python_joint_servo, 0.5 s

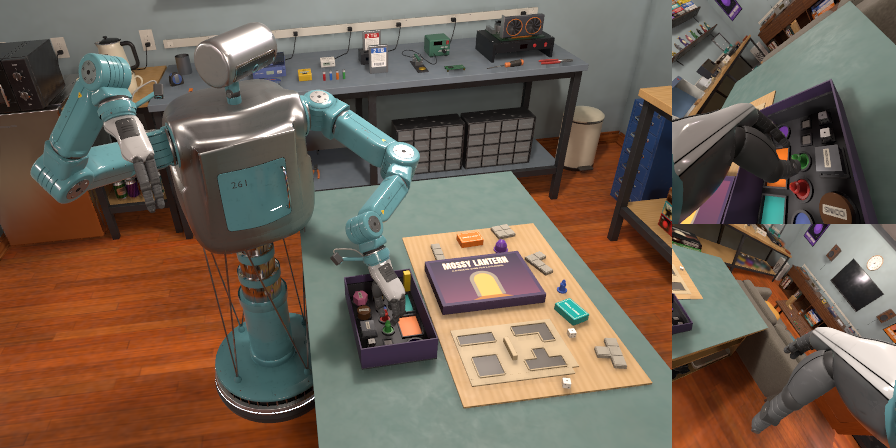R joints 114 45 -50 92 76 -115 38, 489 -287 474, 0 0 -100, 100 0 0, 96, tips 15 -12 123, 21 106 124, 4 106 125. L joints 78 28 -83 83 38 -71 74, 621 146 54, 1 -4 -100, -98 -21 0, 13, tips 15 -27 124, 16 -66 126, 7 -43 74. Torso joints 308. Base. Camera 1437 -329 958, -76 33 -56, 44 90 -6
right.servo_j([1.990, 0.792, -0.877, 1.606, 1.319, -2.003, 0.672])
right.gripper.move(0.096)
right.move_thumb(0.015, -0.012, 0.123)
right.move_index(0.021, 0.106, 0.124)
right.move_middle(0.004, 0.106, 0.125)
left.servo_j([1.355, 0.484, -1.441, 1.442, 0.669, -1.239, 1.294])
left.gripper.move(0.013)
left.move_thumb(0.015, -0.027, 0.124)
left.move_index(0.016, -0.066, 0.126)
left.move_middle(0.007, -0.043, 0.074)
torso.move(0.308)
base.move(0.000, 0.000, 0.000)

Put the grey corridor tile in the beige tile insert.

right.servo_j([1.992, 0.791, -0.877, 1.604, 1.319, -2.004, 0.671])
left.servo_j([1.408, 0.643, -1.391, 1.691, 0.710, -1.478, 1.437])
left.gripper.move(0.023)
left.move_thumb(0.015, -0.020, 0.124)
left.move_index(0.015, -0.074, 0.125)
